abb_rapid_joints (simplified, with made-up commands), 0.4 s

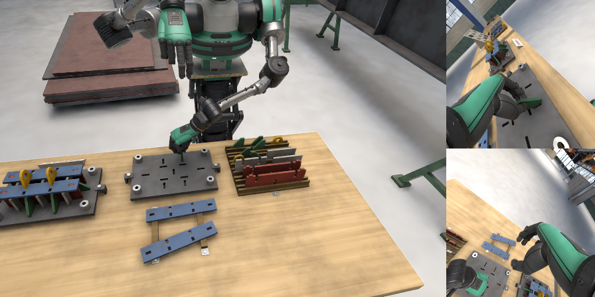R joints 97 41 -57 90 67 -100 39, 541 -190 472, 0 -1 -100, 100 1 0, 41, tips 14 19 125, 24 75 125, 6 75 125, -10 40 66, -21 39 59. L joints 65 -3 -80 60 86 -53 -37, 432 -213 83, -3 -5 -100, 1 100 -5, 3, tips 15 -37 124, 23 -55 125, 6 -55 125, -10 -42 56, -22 -41 51. Torso joints 375. Base. Camera 1193 -227 794, -71 17 -68, 19 98 4
T_ROB_R: MoveAbsJ [96.9,40.8,-57.3,89.6,66.6,-99.9,39.2], v10, fine, tool0;
T_ROB_R: g_MoveTo 41.5;
T_ROB_R: Set_thumb [14.4,18.5,124.7];
T_ROB_R: Set_index [24.0,75.0,125.0];
T_ROB_R: Set_middle [6.2,75.0,125.2];
T_ROB_R: Set_ring [-10.2,39.8,66.2];
T_ROB_R: Set_little [-21.2,39.4,59.3];
T_ROB_L: MoveAbsJ [65.2,-3.1,-80.4,60.4,86.2,-53.2,-36.9], v10, fine, tool0;
T_ROB_L: g_MoveTo 2.9;
T_ROB_L: Set_thumb [15.0,-37.5,123.7];
T_ROB_L: Set_index [23.1,-55.5,125.1];
T_ROB_L: Set_middle [5.9,-55.3,124.7];
T_ROB_L: Set_ring [-10.1,-42.5,55.9];
T_ROB_L: Set_little [-21.8,-41.3,51.0];
Set_torso [374.7];
Set_base [0.0,0.0,0.0];

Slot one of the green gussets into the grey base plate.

T_ROB_R: MoveAbsJ [97.0,40.8,-57.3,89.6,66.6,-100.0,39.2], v10, fine, tool0;
T_ROB_R: g_MoveTo 41.9;
T_ROB_R: Set_thumb [14.5,18.5,124.7];
T_ROB_R: Set_index [24.0,75.0,125.4];
T_ROB_R: Set_middle [6.1,75.5,125.6];
T_ROB_R: Set_ring [-10.2,39.7,66.2];
T_ROB_R: Set_little [-20.8,39.5,59.4];
T_ROB_L: MoveAbsJ [66.2,-3.4,-82.0,58.9,89.8,-52.9,-38.5], v20, fine, tool0;
T_ROB_L: g_MoveTo 0.0;
T_ROB_L: Set_thumb [16.2,-50.8,119.5];
T_ROB_L: Set_index [21.8,-48.5,122.3];
T_ROB_L: Set_middle [5.6,-49.2,121.8];
T_ROB_L: Set_ring [-10.6,-42.0,56.4];
T_ROB_L: Set_little [-21.1,-40.5,51.6];
